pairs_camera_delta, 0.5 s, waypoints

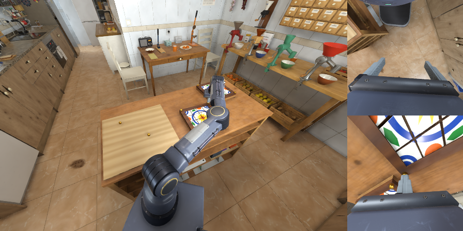R 280 -118 930, 3 44 90, -99 -8 7, 0. L -462 363 132, 0 68 73, -20 72 -67, 110. Base. Head -79 47. Camera 667, 0 -68 -73

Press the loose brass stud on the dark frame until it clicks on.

R: position x=+0 y=+13 z=+12 rotation rx=-0.2 ry=+0.0 rz=+0.1 | L: position x=+0 y=+1 z=-1 | base forward=+0 left=+0 turn_left=+0.0
